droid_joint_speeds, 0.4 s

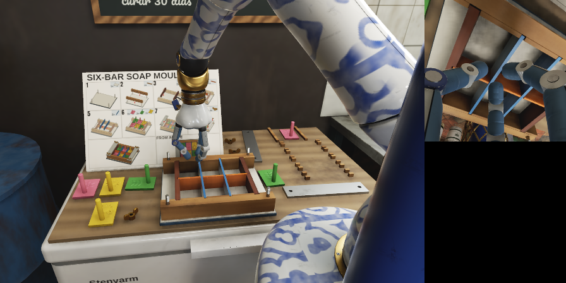R joints -54 39 -29 97 24 52 106, 467 265 958, -2 0 -100, -2 -100 0, 18, tips 0 -18 146, 14 9 145, -14 9 145. Torso joints 586. Base. Camera -184 301 1336, 88 -11 -46, -12 -99 1

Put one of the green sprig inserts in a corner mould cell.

[-0.24, 0.34, -0.06, -0.74, 0.06, 0.39, 0.53, 0.84, 0.000, 0.000, 0.000, 0.000, 0.000, 0.000, -0.003, 0.001, 0.001, 0.000, 0.000, 0.000, 0.000]
